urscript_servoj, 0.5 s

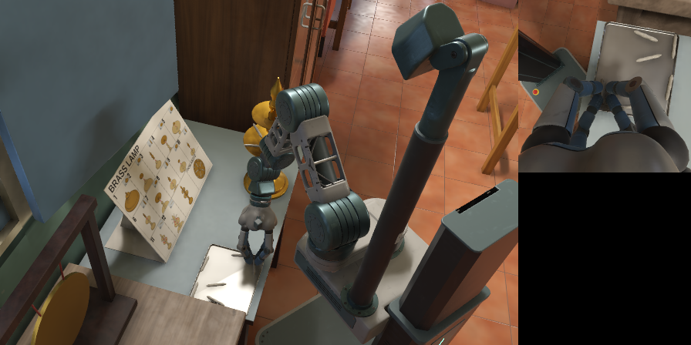R joints -88 95 41 127 -20 37 -5, 249 242 44, -41 33 -85, 91 18 -37, 15, tips 0 -17 157, 17 0 158, 0 17 158, -17 0 157. Torso joints 571. Base. Camera -376 748 1217, 55 -43 -72, -56 -83 7
servoj([-1.5356, 1.6586, 0.7242, 2.2227, -0.3562, 0.6515, -0.0876])
rq_move(231)
set_thumb([0.000, -0.017, 0.157])
set_index([0.017, 0.000, 0.158])
set_middle([0.000, 0.017, 0.158])
set_ring([-0.017, 0.000, 0.157])
set_torso([0.571])
set_base([0.000, 0.000, 0.0000])

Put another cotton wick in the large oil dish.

servoj([-1.5247, 1.6508, 0.7334, 2.2066, -0.3476, 0.6675, -0.1092])
set_thumb([0.000, -0.018, 0.157])
set_ring([-0.017, 0.000, 0.158])
set_base([0.000, 0.000, -0.0001])
